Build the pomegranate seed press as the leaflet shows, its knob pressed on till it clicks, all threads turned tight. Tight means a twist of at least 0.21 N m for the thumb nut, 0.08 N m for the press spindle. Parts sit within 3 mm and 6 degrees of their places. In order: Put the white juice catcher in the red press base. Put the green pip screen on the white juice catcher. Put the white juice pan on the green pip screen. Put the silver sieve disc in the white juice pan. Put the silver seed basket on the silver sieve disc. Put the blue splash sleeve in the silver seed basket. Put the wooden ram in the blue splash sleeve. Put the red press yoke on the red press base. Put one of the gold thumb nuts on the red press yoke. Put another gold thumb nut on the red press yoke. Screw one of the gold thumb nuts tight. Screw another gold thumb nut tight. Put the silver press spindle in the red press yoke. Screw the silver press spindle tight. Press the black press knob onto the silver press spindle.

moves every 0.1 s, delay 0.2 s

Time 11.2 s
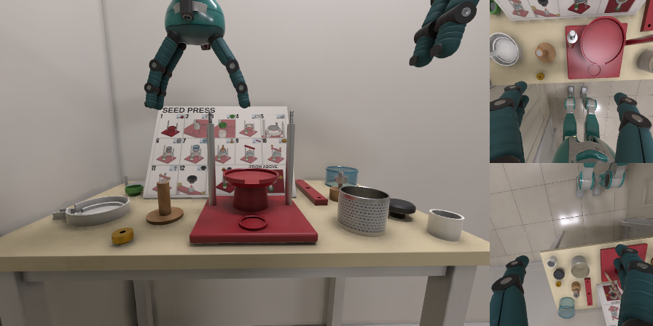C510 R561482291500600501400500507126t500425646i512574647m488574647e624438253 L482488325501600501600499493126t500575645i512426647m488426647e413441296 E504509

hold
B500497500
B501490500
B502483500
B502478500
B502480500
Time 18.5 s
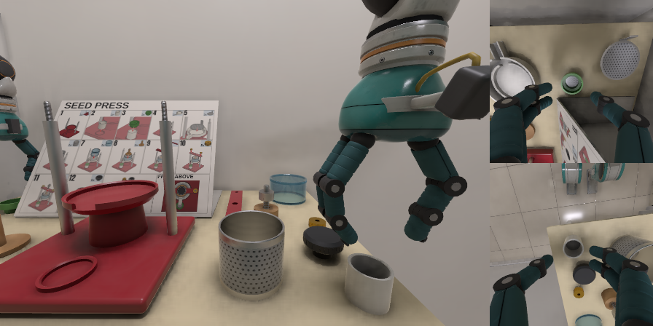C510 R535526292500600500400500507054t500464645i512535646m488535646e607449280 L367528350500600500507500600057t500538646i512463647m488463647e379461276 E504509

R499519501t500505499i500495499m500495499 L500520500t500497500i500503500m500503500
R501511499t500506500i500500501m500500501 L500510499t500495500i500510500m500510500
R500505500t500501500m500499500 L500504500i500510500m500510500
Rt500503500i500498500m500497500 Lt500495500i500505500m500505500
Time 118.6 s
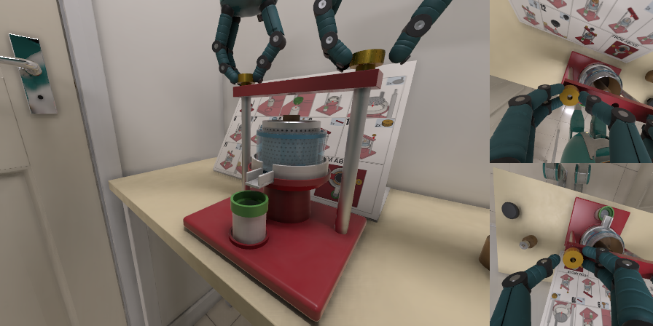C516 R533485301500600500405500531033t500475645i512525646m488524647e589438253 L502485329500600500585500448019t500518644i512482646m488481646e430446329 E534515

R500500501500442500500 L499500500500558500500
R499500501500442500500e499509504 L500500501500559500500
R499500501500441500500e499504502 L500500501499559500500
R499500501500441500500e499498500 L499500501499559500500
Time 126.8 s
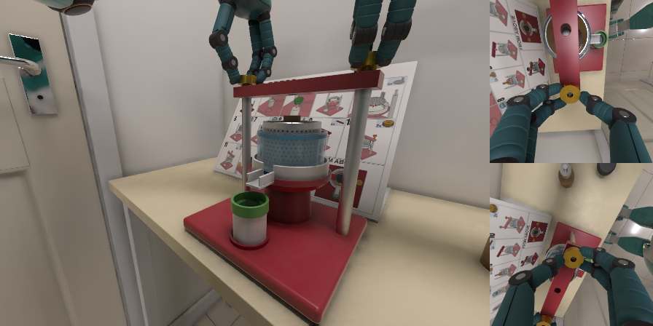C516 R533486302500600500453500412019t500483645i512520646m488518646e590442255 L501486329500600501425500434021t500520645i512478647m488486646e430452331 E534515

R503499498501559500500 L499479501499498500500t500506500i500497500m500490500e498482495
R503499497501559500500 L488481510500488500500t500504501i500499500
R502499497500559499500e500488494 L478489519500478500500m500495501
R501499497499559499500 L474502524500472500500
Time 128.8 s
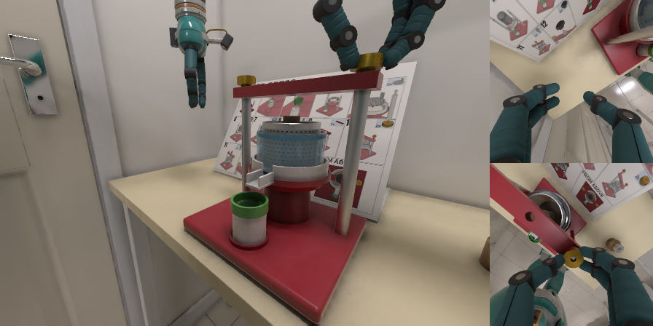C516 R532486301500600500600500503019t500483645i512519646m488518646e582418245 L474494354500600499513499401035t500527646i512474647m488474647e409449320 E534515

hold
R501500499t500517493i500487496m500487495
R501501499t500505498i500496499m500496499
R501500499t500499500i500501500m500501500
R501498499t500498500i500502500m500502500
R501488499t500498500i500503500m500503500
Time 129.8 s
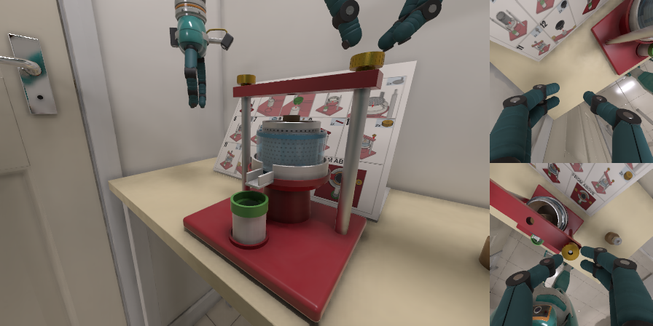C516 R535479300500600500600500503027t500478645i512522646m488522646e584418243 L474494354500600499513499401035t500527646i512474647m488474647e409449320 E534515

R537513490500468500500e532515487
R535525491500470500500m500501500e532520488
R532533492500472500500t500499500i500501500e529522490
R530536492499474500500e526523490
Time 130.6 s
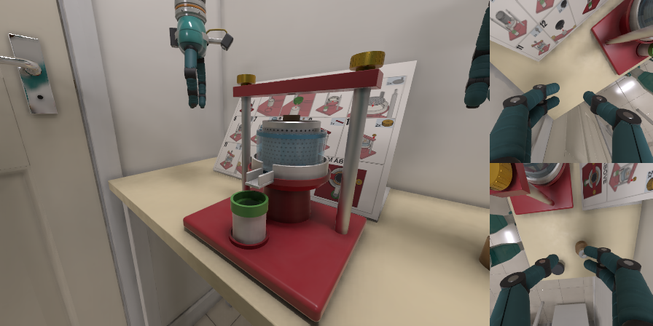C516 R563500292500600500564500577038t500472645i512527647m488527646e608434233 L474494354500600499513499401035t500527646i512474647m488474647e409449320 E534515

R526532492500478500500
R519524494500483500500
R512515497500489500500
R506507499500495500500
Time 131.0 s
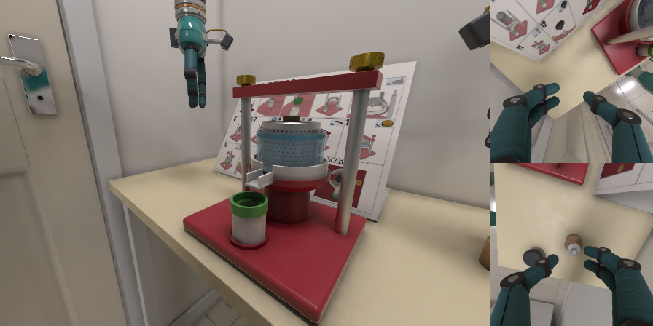C516 R574513289500600500538500593038t500472645i512527647m488527646e615442229 L474494354500600499513499401035t500527646i512474647m488474647e408449320 E534515

R502503499500498500500
hold
hold
R500500500
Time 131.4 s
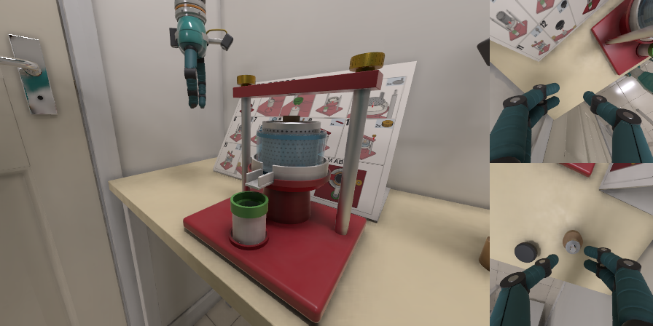C516 R576515289500600500530500595038t500472645i512527647m488527646e617444227 L474494354500600499513499401035t500527646i512474647m488474647e409449320 E534515

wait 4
R499500501
hold
hold
hold
R500517501500499500500t500502500i500499500m500499500
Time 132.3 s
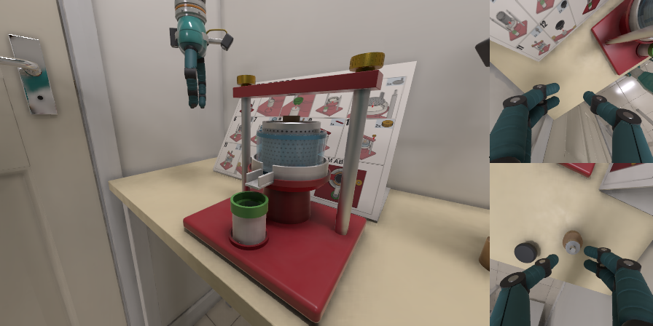C516 R576515289500600500530500595038t500472645i512527647m488527646e617444228 L474494354500600499513499401035t500527646i512474647m488474647e409449320 E534515

R500532501t500506498i500495499m500496499
R500530500t500502500i500498500m500498500e500512506
R500519500t500506499i500495499m500495499e499505504
R500510500t500505501i500494501m500494501
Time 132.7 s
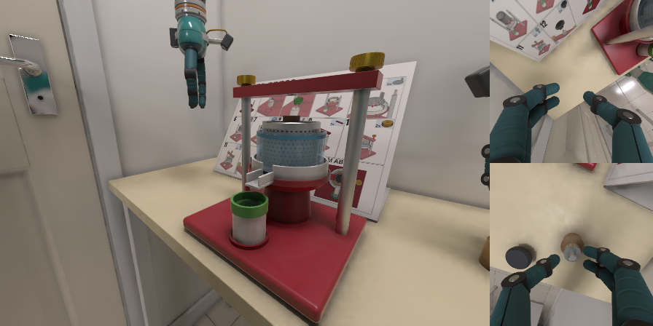C516 R576524289500600500529500596032t500475645i512525646m488525646e617448229 L474494354500600499513499401035t500527646i512474647m488474647e409449320 E534515

R500505500t500500501i500499500m500500501
Rt500505499i500496499m500496499
Rt500510496i500493497m500493497
Rt500513495i500490497m500489497
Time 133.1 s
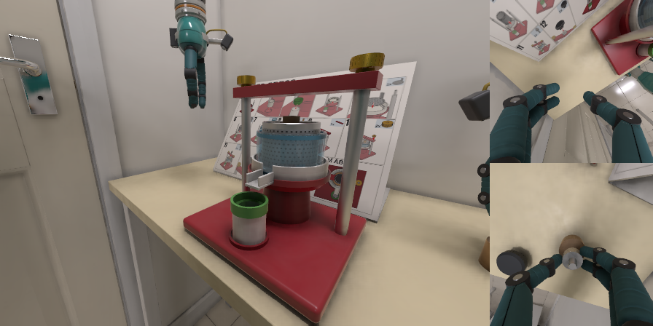C516 R576528289500600500530500596026t500478645i512521646m488522647e617450230 L474494354500600499513499401035t500527646i512474647m488474647e409449320 E534515

hold
Ri500491498
hold
R500497500
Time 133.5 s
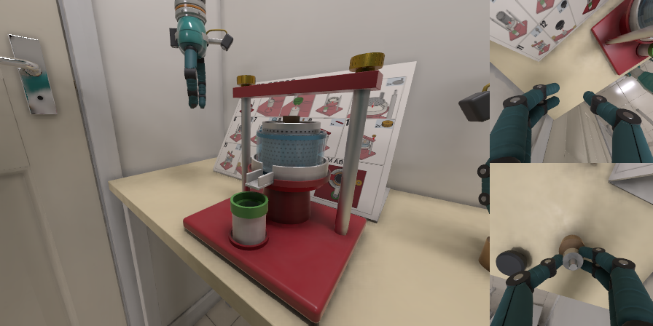C516 R576529289500600500530500596021t500481644i512519646m488520646e617450230 L474494354500600499513499401035t500527646i512474647m488474647e409449320 E534515

R500486500
R499473501500498500500
R495466505500490500500
R491465510500481500500
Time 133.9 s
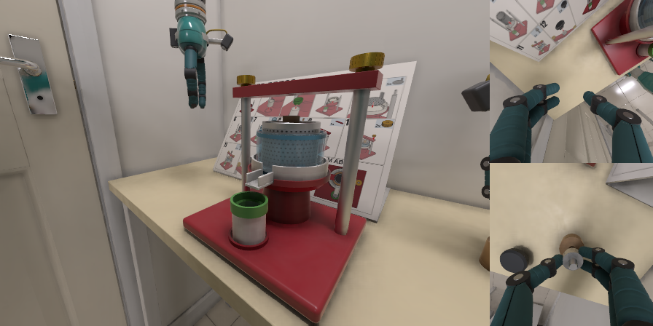C516 R576524289500600500529500596021t500481644i512519646m488520646e617449230 L474494354500600499513499401035t500527646i512474647m488474647e408449320 E534515

R487470515500472500500
R484475517499465500500e485492518
R483478517499463500500e485494518
R482478517500463500500e485495517
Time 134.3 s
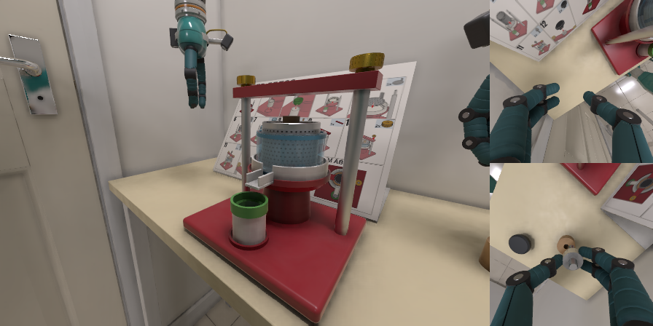C516 R570509295500600500488500599021t500481644i512519646m488519646e612443234 L474494354500600499513499401035t500527646i512474647m488474647e409449320 E534515

R481478515500463501500e485495516
R481479514500462500500e486496514
R481478514501462500500e484495515
R481479513500462500500e483497516
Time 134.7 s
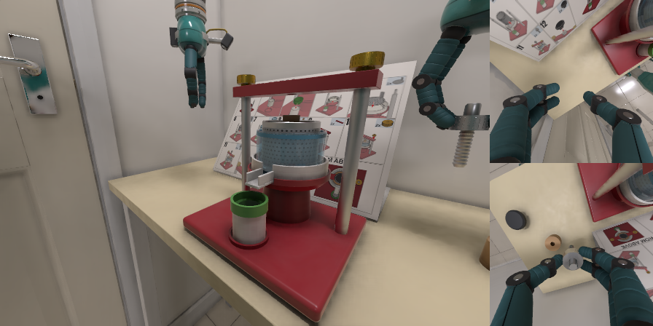C516 R563500301500600499442500582021t500481644i512519646m488519646e607442239 L474494354500600499513499401035t500527646i512474647m488474647e409449320 E534515

R481478512500462500500e482495515
R481478512500463500500e482496514
R480478512500463500500e481495513
R479479511500462500500e479495514
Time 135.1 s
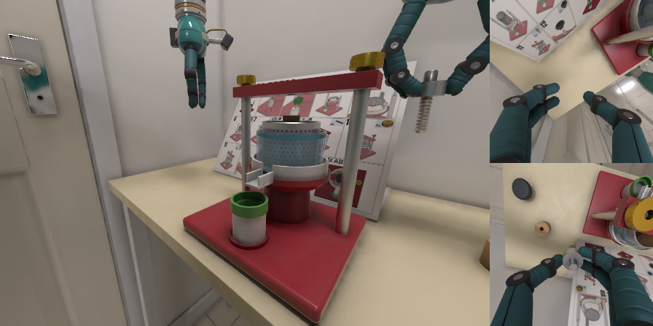C516 R555491307500600500407500537021t500481644i512519646m488519646e600440246 L474494354500600499513499401035t500527646i512474647m488474647e409449320 E534515

R479479510500462501500e479495513
R479481509500463501500e480497512
R479482508500463500500e479496511
R478482507500462500500e477493510
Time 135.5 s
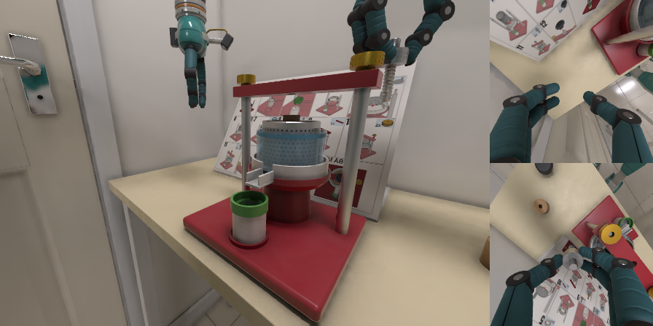C516 R546482311500600500402500480021t500481644i512519646m488519646e591438252 L474494354500600499513499401035t500527646i512474647m488474647e409449320 E534515

R477483506500462500500
R477485505500462500500
R478487504501462500500
R477490503501463500500e480495506
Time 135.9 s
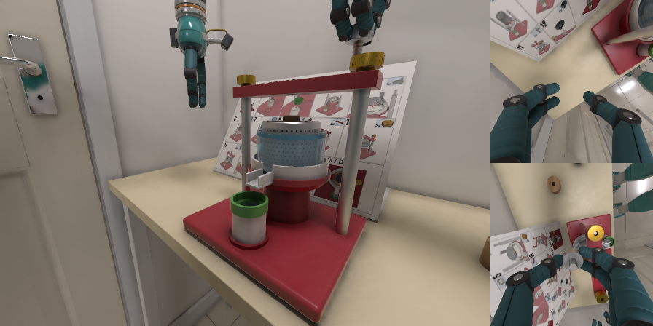C516 R536474314500600499429500430021t500481644i512519646m488519646e581436257 L474494354500600499513499401035t500527646i512474647m488474647e409449320 E534515

R476493502500463500500e478489503
R475495502500462500500e479492503
R477498501500462501500e483500505
R481502500500465501500e486502506
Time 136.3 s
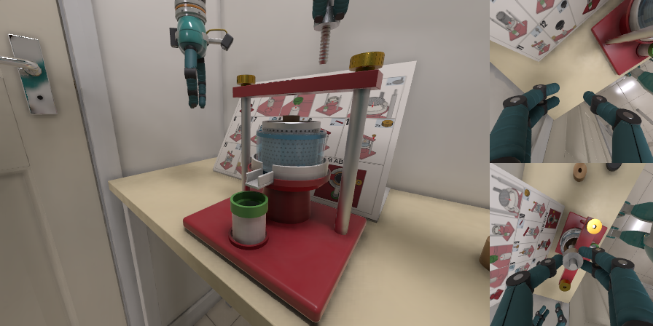C516 R525470316501600500478500402021t500481644i512519646m488519646e571433259 L474494354500600499513499401035t500527646i512474647m488474647e409449320 E534515

R485507500500475500500t500510497i500491497
R488508500500486500500
R494507500
R498504500
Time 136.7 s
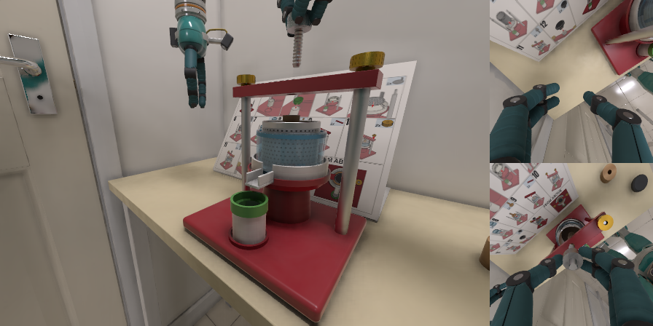C516 R517472316500600500523500403021t500480645i512518646m488519646e565434261 L474494354500600499513499401035t500527646i512474647m488474647e409449320 E534515

hold
hold
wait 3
R501503500499494500500
R502506500499488500500
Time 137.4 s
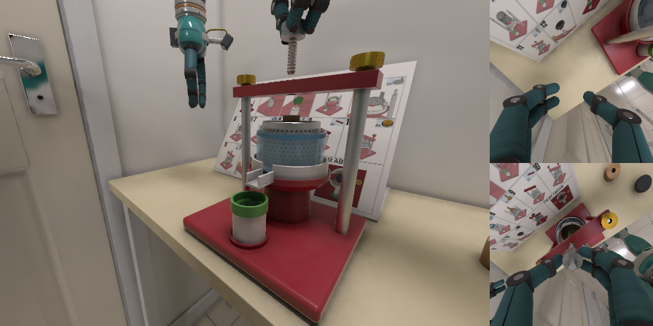C516 R516474316500600500525500403021t500480645i512518646m488519646e564435262 L474494354500600499513499401035t500527646i512474647m488474647e409449320 E534515

R502506500499486500500
R501504500499487500500
R499504500500490500500
R499503500
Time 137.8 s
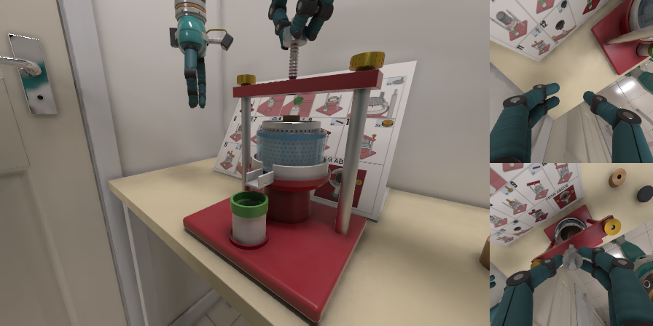C516 R517476316500600498541498409021t500480645i512518646m488519646e565437263 L474494354500600499513499401035t500527646i512474647m488474647e409449320 E534515

R501502500500516500500
R501501500500538500500e503494496
R501501499500551500500
R501501499500557500500
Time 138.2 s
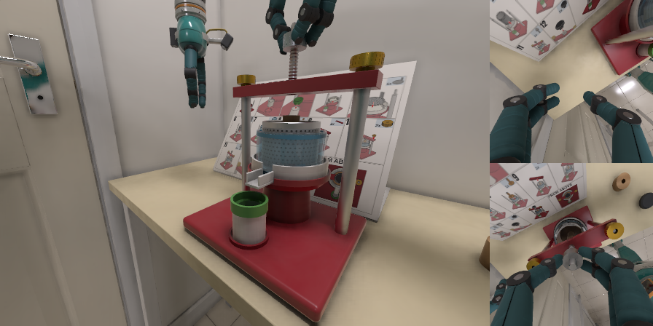C516 R517477316500600498530498404021t500481645i512518646m488519646e566437263 L474494354500600499513499401035t500527646i512474647m488474647e409449320 E534515

R501501499500558500500e503494497
R500501499500558500500
R500501499500559500500e502491495
R500501499500559500500
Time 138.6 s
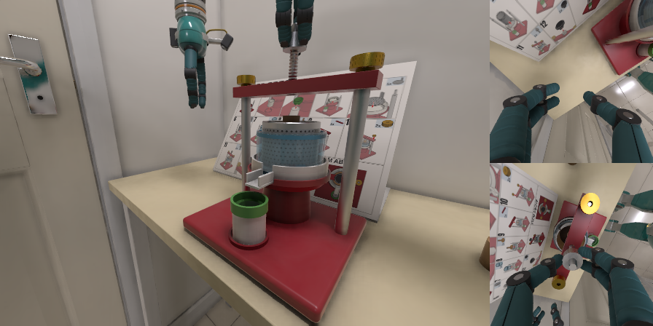C516 R517478315499600499448499415021t500480645i512518646m488519646e567435261 L474494354500600499513499401035t500527646i512474647m488474647e408449320 E534515

R500501499500559500500
R499501499500559500500e499489495
R499501499500558499500
R499501499500558499500
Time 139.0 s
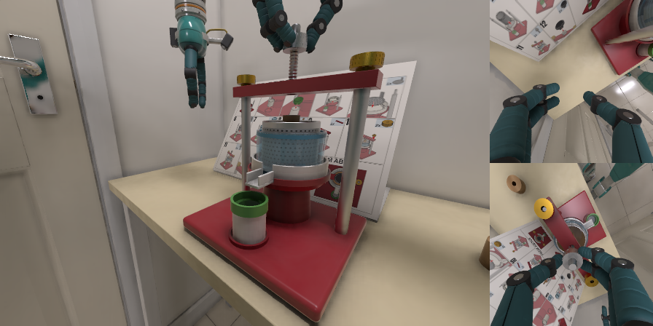C516 R517478315498600501401498488021t500480645i512518646m488519646e567430259 L474494354500600499513499401035t500527646i512474647m488474647e409449320 E534515

R499501500500559500500e496490495
R499501500501559500500
R499501500501559500500e494489495
R499501501500559500500 L500500500
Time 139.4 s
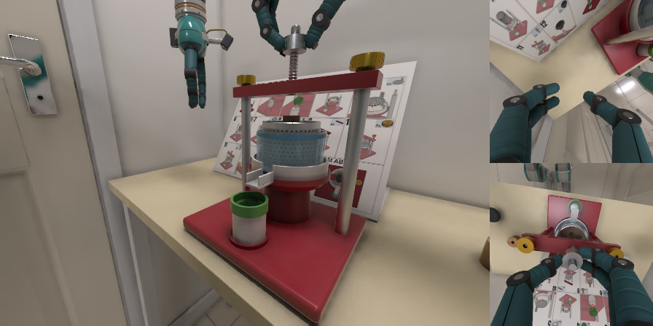C516 R517478315500600501421499561021t500480645i512518646m488519646e566427258 L474494354500600499513499401035t500527646i512474647m488474647e409449320 E534515

R499501501500559500500e491490496
R499501501500558500500
R500501501501558500500e491490496
R500501501501558500500
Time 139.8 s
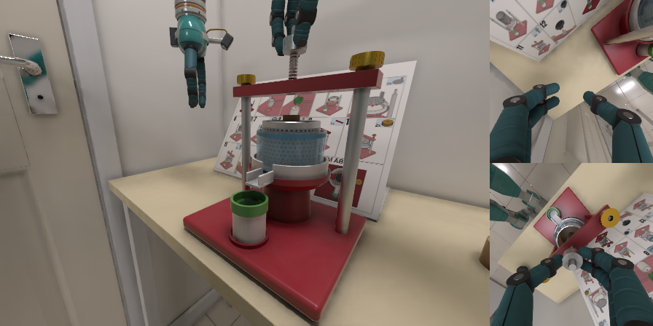C516 R516478315501600501498499600021t500480645i512518646m488519646e563422256 L474494354500600499513499401035t500527646i512474647m488474647e409449320 E534515

R500501501500558500500
R500501502500557500500e498503502
R501501502500556499500
R501501501500555499500e500504502
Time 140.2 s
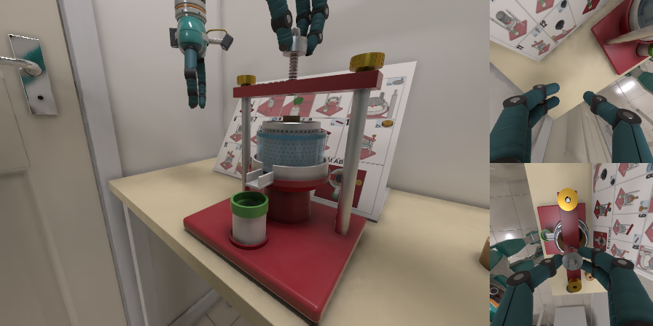C516 R516478315501600500576499565021t500480645i512518646m488519646e559419254 L474494354500600499513499401035t500527646i512474647m488474647e409449320 E534515

R501501501501553499500e504507504
R501501501501549500500
R501501501500532500500
R501501501500512500500
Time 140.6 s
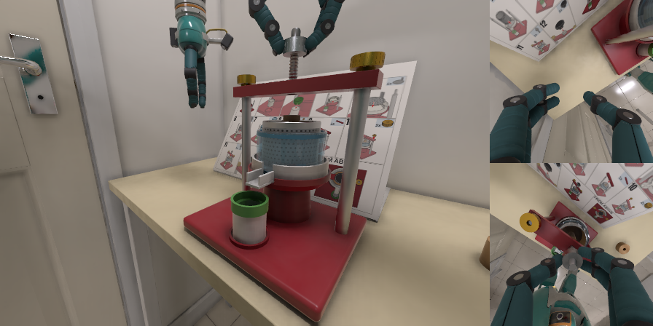C516 R516478315502600499598498478021t500480645i512518646m488519646e560421255 L474494354500600499513499401035t500527646i512474647m488474647e409449320 E534515

hold
R501500500500500500500
R500501500t500509497i500494498m500492497
Rt500504499i500497499m500497499
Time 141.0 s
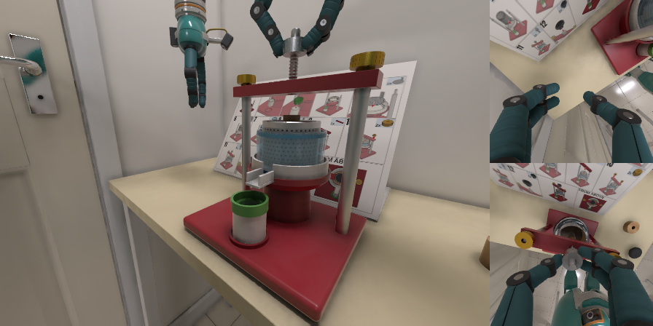C516 R516478316501600499591499460021t500480645i512518646m488519646e559421255 L474493354500600499513499401035t500527646i512474647m488474647e409449320 E534515

R500502500t500499500i500501500m500501500
Rt500498500i500502500m500502500
R501501500500499500500t500497500i500503500m500503500
R500500500500487500500t500497500i500503500m500503500
R499499500500471500500
R499499500500456500500i500502500e504506503
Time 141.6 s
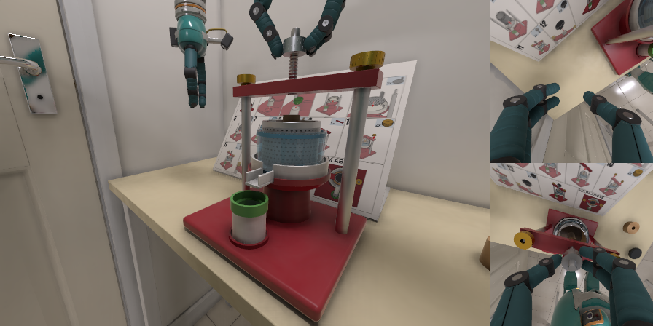C516 R517479316501600499593499463027t500477645i512520646m488522646e560421255 L474494354500600499513499401035t500527646i512474647m488474647e409449320 E534515

R499499499500446501500t500499500i500502500m500501500
R500500499499443501500m500501500e507508504
R500500499499442500500i500502501
R500499499500441500500
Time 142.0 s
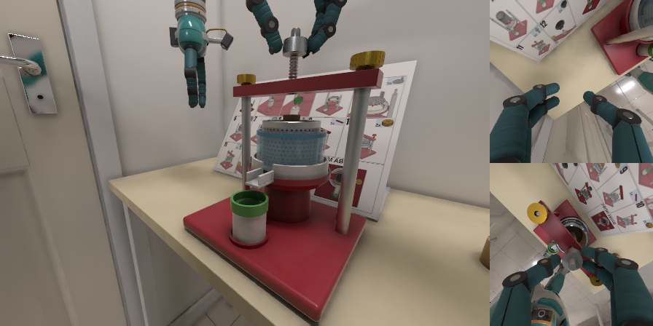C516 R516479315501600500595499531031t500475645i512523646m488524646e562424257 L474493354500600499513499401035t500527646i512474647m488474647e409449320 E534515

R500500499500441501500e507509503
R501499499499442501500
R501499499499442500500
R501499500499441500500e504509503
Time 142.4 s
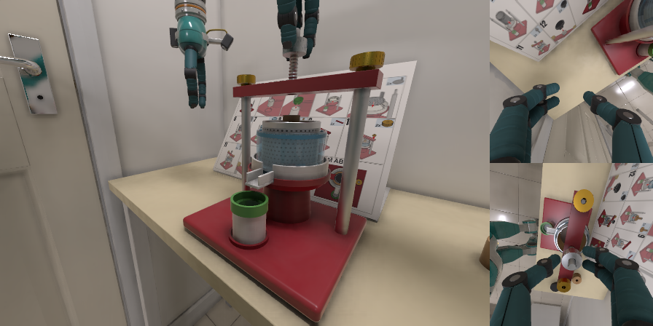C516 R516478315501600501536499593032t500475645i512525647m488524646e565428259 L474494354500600499513499401035t500527646i512474647m488474647e409449320 E534515

R501500500499441501500
R501500500499442501500e502507503
R501501501499442500500
R501499501500441500500
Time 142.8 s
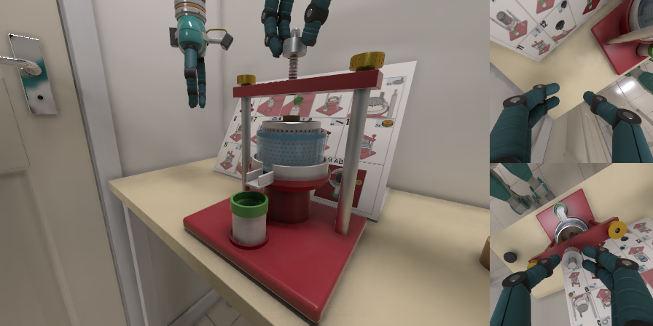C516 R517478315500600500441500580032t500475645i512525647m488524646e567433261 L474494354500600499513499401035t500527646i512474647m488474647e409449320 E534515

R500500501500441500500e501507503
R500500501500442500500
R500500501499442500500e498506503
R500501501499441500500
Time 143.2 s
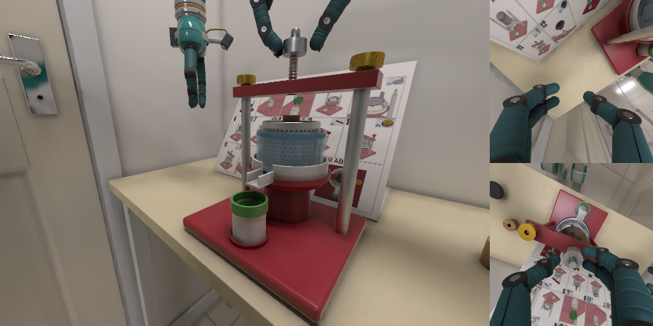C516 R517478315500600500401500515032t500475645i512525647m488524646e567436262 L474494354500600499513499401035t500527646i512474647m488474647e408450320 E534515

R499500501500441500500e500504501
R499500501500441501500
R499500501499442500500
R499500500499442500500e498502501
